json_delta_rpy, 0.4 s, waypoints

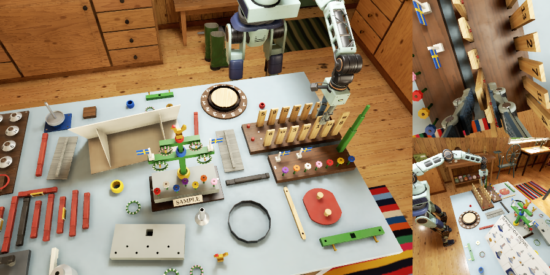R 718 44 146, 0 -1 -100, -100 1 0, 26. Base. Camera 1403 -585 1108, -57 12 -81, 20 98 0

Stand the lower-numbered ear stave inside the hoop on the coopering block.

{"arm": {"position": {"x": 0.1, "y": -0.3, "z": -0.9}, "rotation": {"roll": 0.5, "pitch": -0.1, "yaw": 0.0}, "grip": 0.00}, "base": {"forward": -0.1, "left": 0.0, "turn_left": 0.0}}
